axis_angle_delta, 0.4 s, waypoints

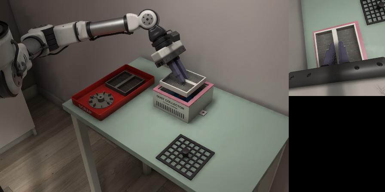R 766 -87 113, 10 -63 -77, -99 -16 0, 11. Base. Camera 169 -662 674, 48 63 -61, 78 -63 -5

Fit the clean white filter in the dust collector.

position: 0.0 0.2 -0.8; rotation: 0.22 0.27 0.94 0.5; gripper: 0.0
base: 0.0 0.0 0.0
